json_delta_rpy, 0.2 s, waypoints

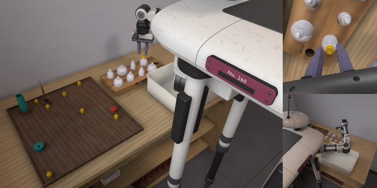R 721 -160 881, 0 0 -100, 78 63 0, 27. Base. Camera -169 538 1528, 60 -47 -64, -61 -79 1

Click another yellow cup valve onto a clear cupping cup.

{"arm": {"position": {"x": -21.0, "y": 40.9, "z": 12.2}, "rotation": {"roll": 0.0, "pitch": 0.0, "yaw": 3.2}}, "base": {"forward": -0.1, "left": -0.1, "turn_left": 0.0}}
